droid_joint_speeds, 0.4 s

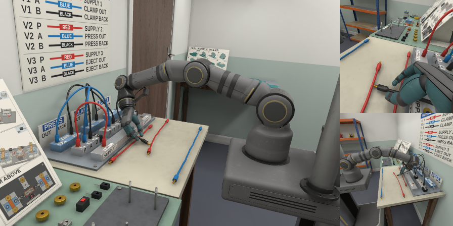R joints 7 67 -4 46 32 99 -84, 501 9 27, -56 -7 -82, 11 98 -15, 10, tips 13 23 104, 13 55 105, 5 36 62. Torso joints 484. Base. Camera 173 791 402, 25 -92 -31, -96 -29 7

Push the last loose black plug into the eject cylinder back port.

[0.00, -0.03, 0.00, 0.13, -0.01, -0.07, -0.03, 0.98, 0.000, 0.014, 0.000, 0.001, -0.017, 0.000, 0.000, 0.000, 0.000, 0.000, 0.000, 0.000, 0.000]
